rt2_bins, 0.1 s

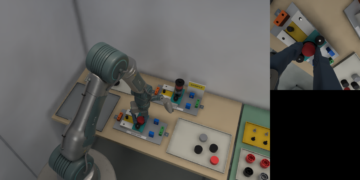R 468 -47 69, 4 -4 -100, 65 -76 5, 38. Base. Camera -148 -421 1261, 50 35 -79, 55 -84 -2

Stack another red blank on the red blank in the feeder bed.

0 128 128 127 128 128 128 254 128 128 128
